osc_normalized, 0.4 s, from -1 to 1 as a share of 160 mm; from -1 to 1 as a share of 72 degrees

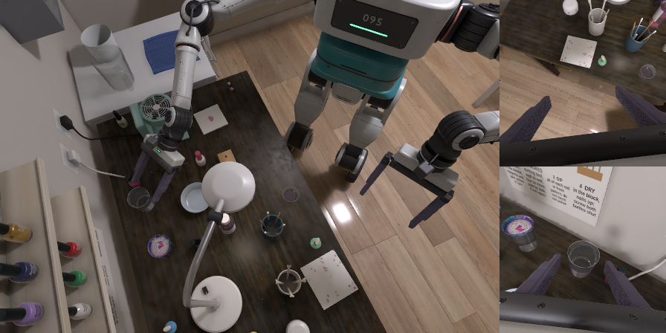R 733 -426 88, 74 -20 -64, -26 -97 0, 86. L 509 228 215, 40 -8 -91, -20 -98 0, 128. Base. Camera 859 44 994, -34 -22 -91, -46 89 -4

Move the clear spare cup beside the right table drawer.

[0.191, -0.052, -0.164, 0.000, 0.000, 0.000, -0.35, 0.000, 0.000, 0.000, 0.000, 0.000, 0.000, -1.00, 0.000, 0.000, 0.000]
